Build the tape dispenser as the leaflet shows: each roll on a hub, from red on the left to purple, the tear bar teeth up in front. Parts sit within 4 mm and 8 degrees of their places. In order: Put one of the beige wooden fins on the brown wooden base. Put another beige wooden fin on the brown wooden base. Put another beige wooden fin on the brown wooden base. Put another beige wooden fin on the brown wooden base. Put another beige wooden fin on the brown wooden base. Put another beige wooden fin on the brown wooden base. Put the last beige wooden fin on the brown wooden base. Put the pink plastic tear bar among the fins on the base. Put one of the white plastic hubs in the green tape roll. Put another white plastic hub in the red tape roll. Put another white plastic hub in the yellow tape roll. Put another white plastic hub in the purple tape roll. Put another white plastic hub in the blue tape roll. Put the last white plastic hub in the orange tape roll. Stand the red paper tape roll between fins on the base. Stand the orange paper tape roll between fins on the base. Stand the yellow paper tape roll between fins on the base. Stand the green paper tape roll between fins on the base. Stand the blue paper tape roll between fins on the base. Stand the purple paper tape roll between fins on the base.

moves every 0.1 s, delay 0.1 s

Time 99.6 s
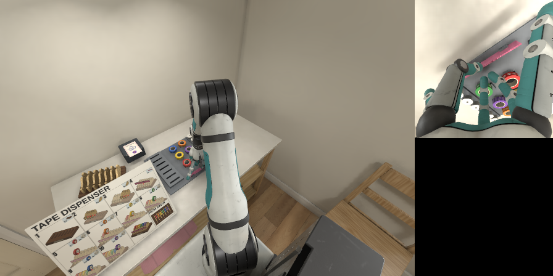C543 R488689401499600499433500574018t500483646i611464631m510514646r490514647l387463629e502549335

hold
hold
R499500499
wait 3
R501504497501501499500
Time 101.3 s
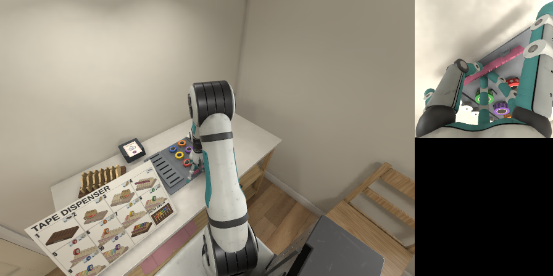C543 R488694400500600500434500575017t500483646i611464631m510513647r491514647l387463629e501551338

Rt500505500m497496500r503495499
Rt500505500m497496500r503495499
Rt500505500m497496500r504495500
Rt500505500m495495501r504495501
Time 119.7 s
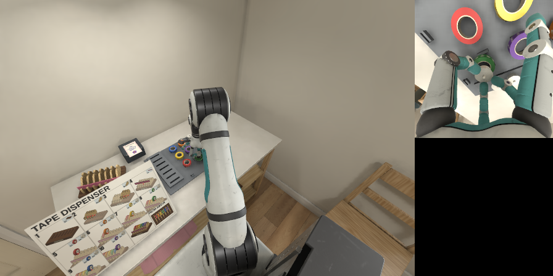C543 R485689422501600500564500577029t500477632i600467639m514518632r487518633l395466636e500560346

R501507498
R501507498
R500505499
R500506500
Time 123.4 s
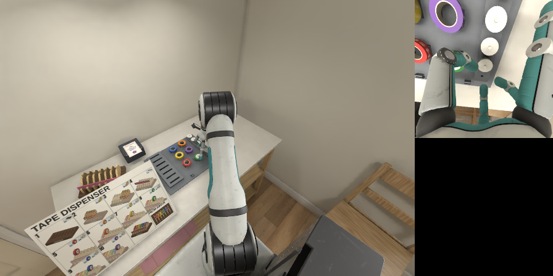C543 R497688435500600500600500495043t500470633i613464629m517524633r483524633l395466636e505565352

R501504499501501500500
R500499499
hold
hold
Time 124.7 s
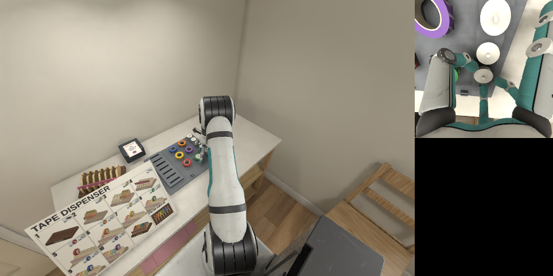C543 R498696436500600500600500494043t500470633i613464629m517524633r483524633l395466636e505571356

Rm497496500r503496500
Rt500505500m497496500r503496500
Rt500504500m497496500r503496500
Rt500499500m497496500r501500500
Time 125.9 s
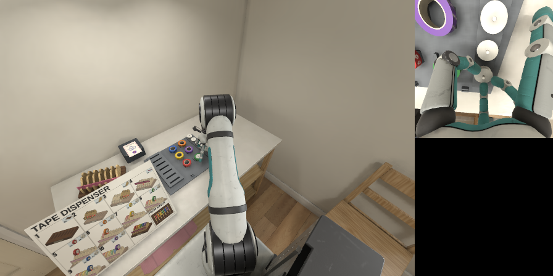C543 R498692436500600500600500494029t500477632i606466635m513518632r487518632l397467638e506568354

R465480469500493500500i495502503
R456490463500491500500
R453497460500490500500
R454500460500491500500
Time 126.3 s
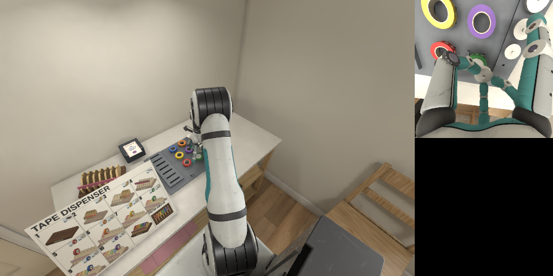C543 R484684424500600500600500503029t500478632i600468639m513518632r487518632l399467639e500558345

R464505468500493500500
R479513481500496500500
R492514492499498501500
R498508497499499501500
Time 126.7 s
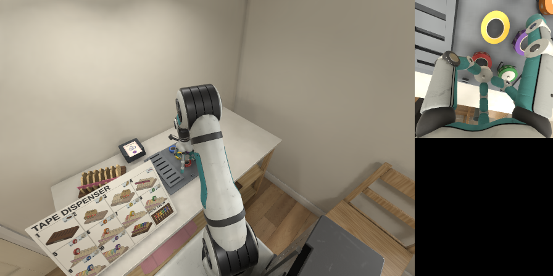C543 R469686412501600501599499514029t500478632i600468639m513518632r487518632l399467639e493555340

hold
R501499499
hold
hold
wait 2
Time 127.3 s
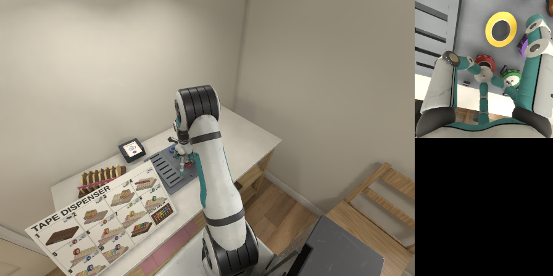C543 R468689411500600500599500515029t500478632i600468639m513518632r487518632l399467639e492556341

R500503500
R500507500501500500500
R500507500
R501505500
R501505500
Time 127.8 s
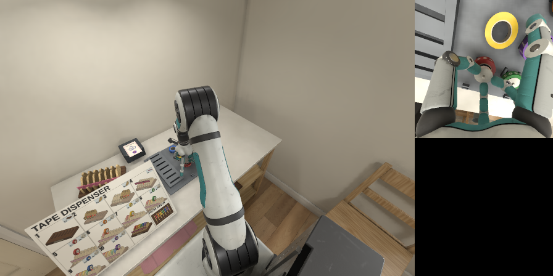C543 R468691411500600501599500515029t500478632i600468639m513518632r487518632l399467639e492557342

R501507499
R501507499
R500505499
R500502500t500503498i500500501r500497499l496499497
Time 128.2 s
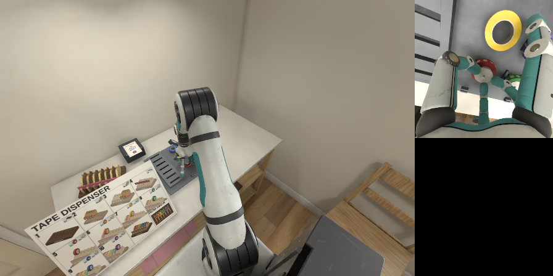C543 R468694411500600501599500515029t500478632i600468639m513518632r487518632l399467639e491559343

hold
hold
R501499499t500502498i499500500m500498499r500498499l498499498
Rt500501500m500499500r500499500l500499500
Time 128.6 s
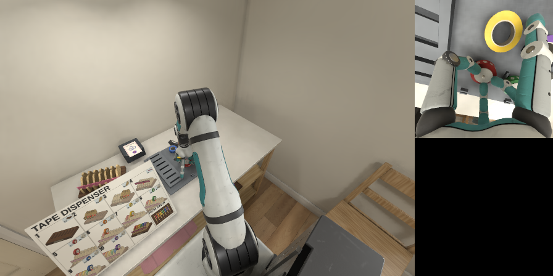C543 R468695411500600501599500515029t500478632i600468640m513518632r486518632l398467638e491559344

Rt500499500i501500499m501500500r500501500l501500500
Rm501501500
Rt500498500r499501500
Rm501502500r499502500
Rt500496500i505498496m502504500r497504500l494499496
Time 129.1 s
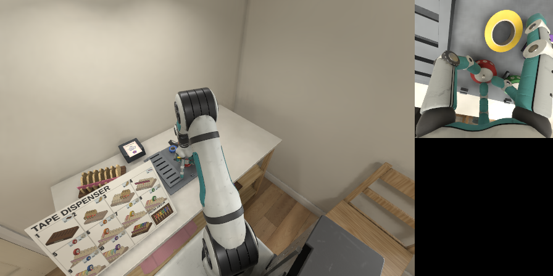C543 R468695411500600501599500515031t500476632i600468639m514518632r486519632l399467639e491559344

Rt500495500i508497494m503505500r497504500l492498494
Ri509497493l492497494
Ri507497494l494498494
R501497499i505498496l496498496
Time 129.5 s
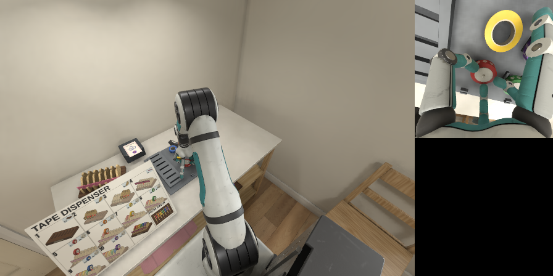C543 R468695411500600501599500515041t500472632i607465634m516523632r483523632l392465634e491559344

R501484499l497499497
R502471502500499500500r500501500
R512470517500491500500
R523477534500482500500
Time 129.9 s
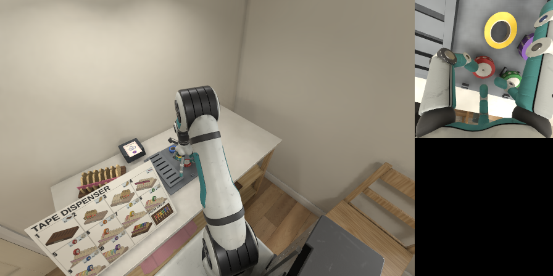C543 R468689411500600501599500515042t500471632i613463629m517524632r483523632l388463630e493556341

R531488546499475500500
R535496552500472500500i500500499
R536503552500472500500
R533506548500474500500i501500499
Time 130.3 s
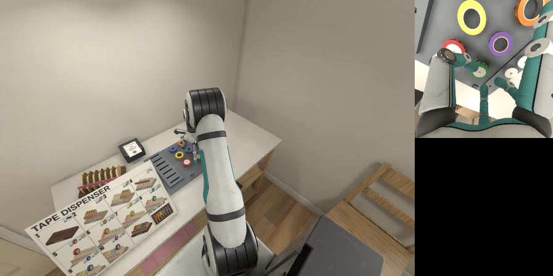C543 R480683430500600500588500548043t500471632i612463630m517524632r483524632l388463629e498562348

R522514531500482499500
R510519514501492499500i502499498
R503513504i504499496
R500504500501499500500i503499497
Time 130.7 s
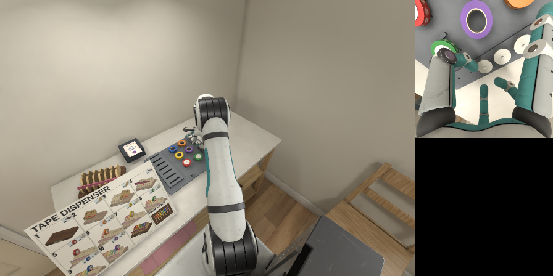C543 R490689444500600499572500569043t500471632i610464632m517524632r483524632l388463629e502574357

hold
R500499498i503499497
hold
hold
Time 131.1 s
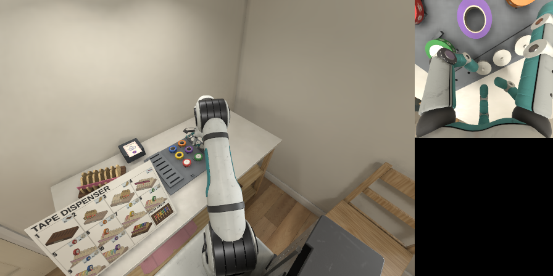C543 R491690444500600500571500570043t500471632i611464631m517524632r483524632l388463629e502574358

hold
R500506498
R500513498
R500515498
R500511499
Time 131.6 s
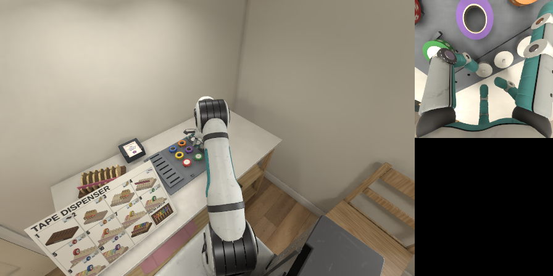C543 R491693444500600500571500570043t500471632i611464631m517524632r483524632l388463629e502576359

R500506499
hold
R500499499
hold
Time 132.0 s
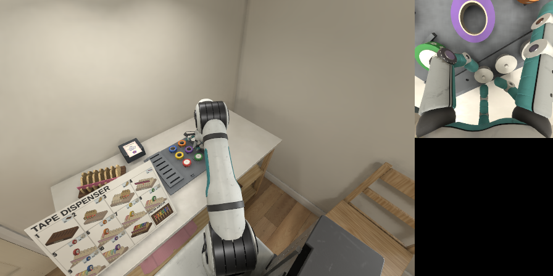C543 R490696444500600500571500570043t500471632i611464631m517524632r483524632l388463629e502577360

Rt500502500i501500498m500499500r500499500
Rt500505500m498496500r502496500
Rt500505500
Rt500505500i503499497m497497500r503496500
Rt500504500m497497500r503496500
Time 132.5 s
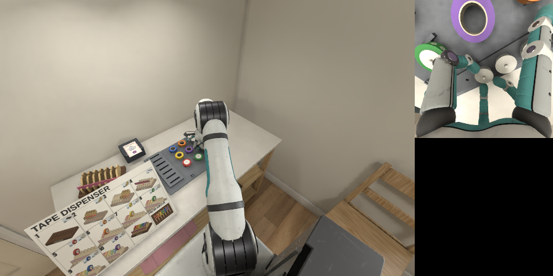C543 R490696444500600500571500570035t500475632i609465633m515521632r485521632l388463629e502577360

Rt500499500m497497500r503496500
Rm501500500r503496500
Rt500502498i503499497m500499499r501499499
Rt500505497i501500499m499499498r501499498l504501504
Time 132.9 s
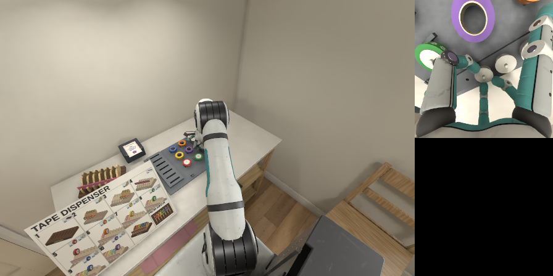C543 R490696444500600500571500570031t500475633i610465632m514519632r487517633l388463629e502577360

Ri498500502m498498499l506502505
Rt500503499i496501503l506502505
R500499499i496501503l506502505
Rl506502505
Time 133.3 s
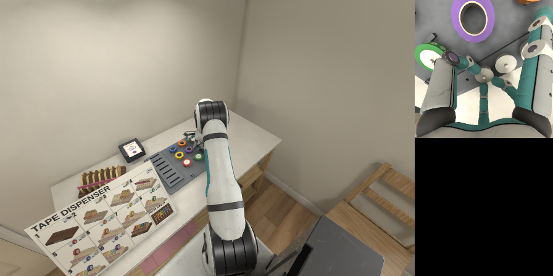C543 R490696444500600500571500570030t500477632i606465635m514519632r487518632l393465634e502577360

R500497499i495502503l506502505
R500493499m499497499
R500483499i496501503l501500501
R497474497500501500500i497501502l499500499
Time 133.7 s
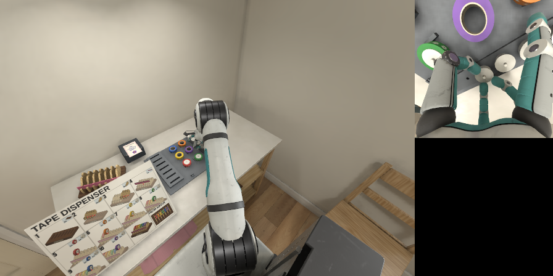C543 R490694444500600500571500570030t500477632i601467639m514519632r487518632l399467639e502577359

R483472490500502500500l497499498
R465477481500503500500
R452486474500504500500l496499497
R446494470500505500500
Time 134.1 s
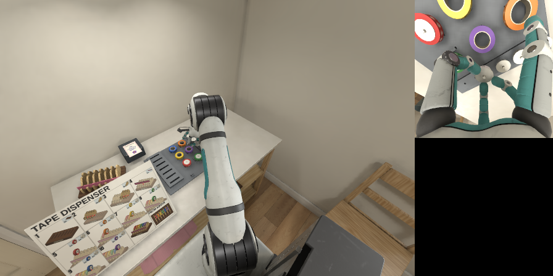C543 R480684439500600500574500567030t500477632i598468640m514519632r487518632l397467638e499569354

R445499470500505500500i501500499
R449501472500504500500m499496498
R466509480
R483515490500501501500
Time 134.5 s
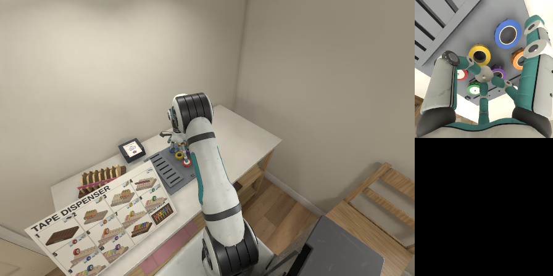C543 R458685427501600501578499563029t500477632i599468640m514519632r487518632l397467638e489565348

R495512497500501501500
R499504499
hold
hold
hold
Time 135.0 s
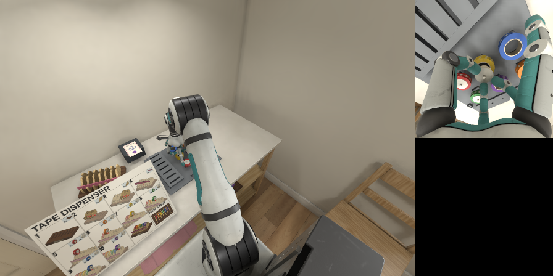C543 R455689426500600501579499562029t500477632i599468639m514519632r487518632l397467638e486567348

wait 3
R501499500
hold
hold
R501499499
hold
R501501499
R501505498
R502507498499500500500
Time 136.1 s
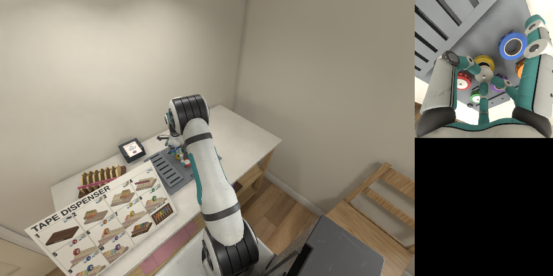C543 R455689426500600501579500562029t500477632i599468639m514519632r487518632l397467638e486567348

R501506499
R501505499
R501506499
R501506499
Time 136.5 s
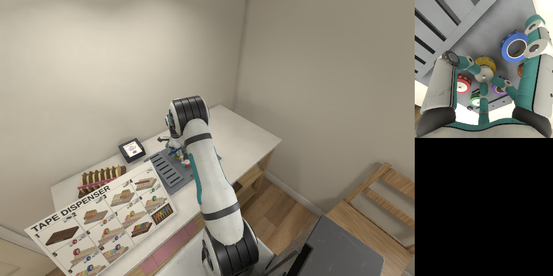C543 R455692425500600500579500562029t500477632i599468639m514519632r487518632l397467638e486568349

R500506500
R500504500
hold
hold
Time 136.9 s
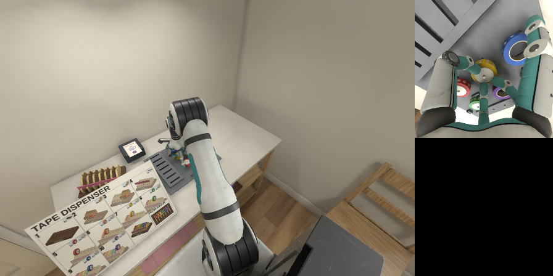C543 R455695425500600500579500562029t500477632i599468639m514519632r487518632l397467638e485570350

hold
Rt500501500m500498499r500499500
Rt500500499m500499500r500501500l499500500
Rt500499500m500501500
Rm501501500r499501500
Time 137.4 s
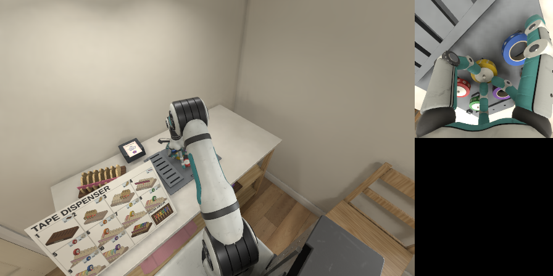C543 R455695425500600500579500562030t500477632i599468639m514518632r487518632l397467638e485570351

Rt500498500m501502500r499501500l500500501
Rt500497500i504499498m502503500r497503500l498499498
Rt500495500i508497494m503504500r496505500l494498495
Ri509497493r497504501l496498496
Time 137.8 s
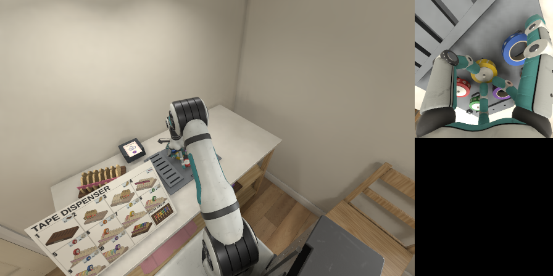C543 R455695425500600500579500562034t500475632i600468639m515520632r486519632l396467637e485570351

Ri509497493r498503501l495498496
Rm501501501
R501491499i504498497l496499497
R501476499l496499496
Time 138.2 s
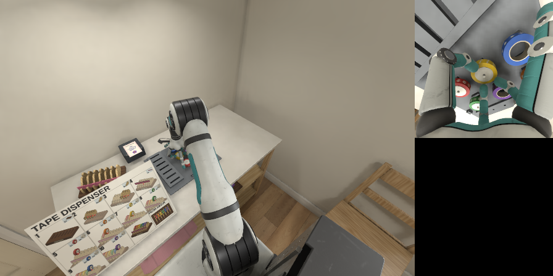C543 R455695425500600500579500562042t500471632i611464631m517523632r483523632l394465635e485570351

R508469507501506500500i501500499l496499496
R522473521500517500500
R535483533500526500500l495498495
R542493540500531500500i502499498
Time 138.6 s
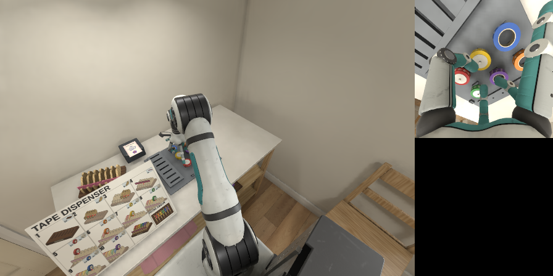C543 R460684430500600500585500552043t500471632i611464631m518524633r483523633l393465634e489566349

R544499542500532500500
R544504542500532500500
R535510533500526500500i501500499l498499498
R520518518501515500500
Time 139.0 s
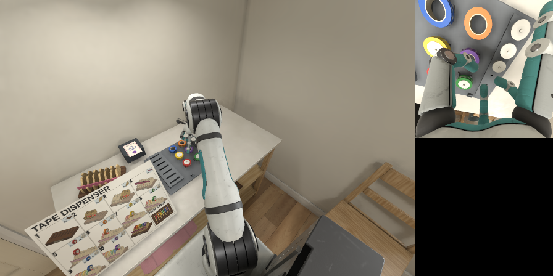C543 R478684447500600499600500507043t500471632i613463629m518524633r483524633l392465633e497576358

R508517506
R502508500501501499500i502499498
Rl496499496
Ri502499498
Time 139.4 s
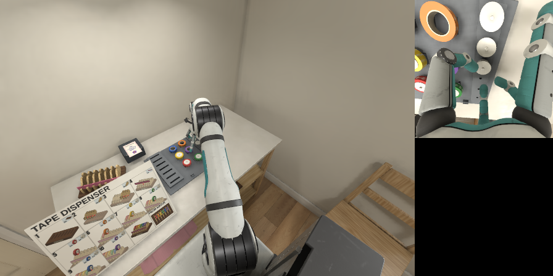C543 R484690452500600500600500493043t500471632i611464631m518524633r483524633l392465634e499583362

Rl497500498
Rl495499496
Rl496499496
Rl497499497
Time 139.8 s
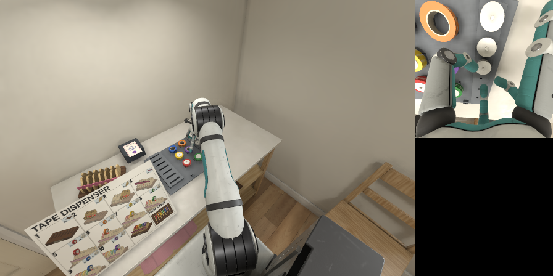C543 R483690452500600500600500493043t500471632i613463629m518524633r483524633l390465632e499583362

R500499499l497499497
hold
hold
R499499499
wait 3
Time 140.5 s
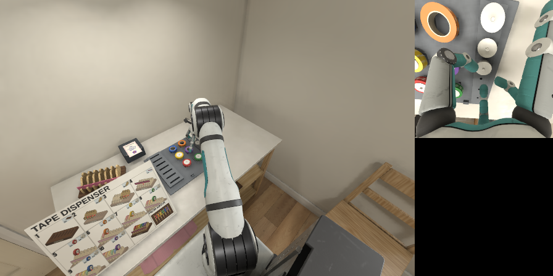C543 R483690452500600500600500494043t500471632i613463629m518524633r483524633l388464630e499583362

R500506499
R499513499500500501500
R499515499
R500511499
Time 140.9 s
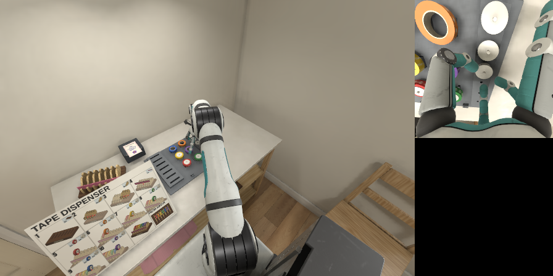C543 R483694452500600500600500494043t500471632i613463629m518524633r483524633l388464630e498584363

hold
R500500499
hold
hold
Rt500502501m498499500r501499500l499499499
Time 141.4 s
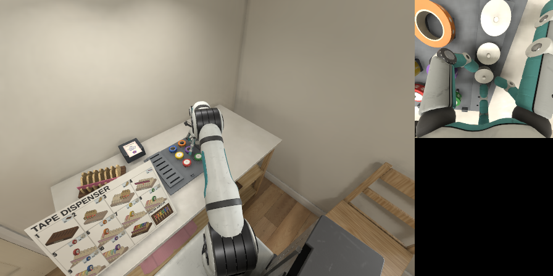C543 R483696452500600500600500494043t500471632i613463629m518524633r483524633l388464630e498586363

Rt500505501m497496500r503496500
Rm497496500
Rt500505500m497496500r503496500
Rt500505500m497496500r503496500
Rt500502500m497496500r503496500
